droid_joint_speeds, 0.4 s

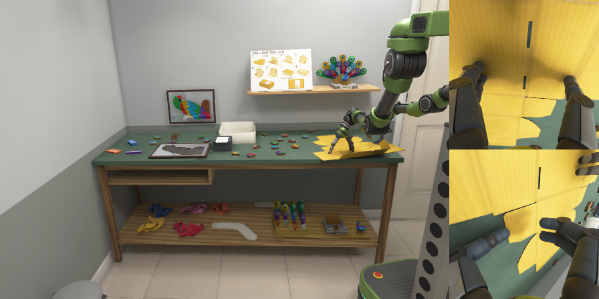R joints 1 43 38 0 -76 -92, 707 -142 20, 5 64 -76, -6 77 64, 43, tips 0 -30 129, 12 30 130, -12 30 130. L joints -17 29 63 -38 -100 -76, 618 124 16, 3 -2 -100, 0 100 -2, 126, tips 0 77 145, 12 -73 147, -12 -72 148. Torso joints 636. Base. Camera -1052 1170 703, 93 -17 -33, -20 -98 -4

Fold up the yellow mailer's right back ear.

[-0.03, 0.00, 0.05, -0.05, -0.07, 0.03, 0.64, 0.000, 0.000, 0.000, 0.000, 0.000, 0.000, 0.000, 0.000, 0.000, 0.00, 0.00, 0.00, 0.00, 0.00, 0.00, 0.07, 0.000, -0.003, 0.000, 0.000, -0.003, -0.001, 0.000, -0.005, -0.001, 0.000, 0.000, 0.000, 0.000]
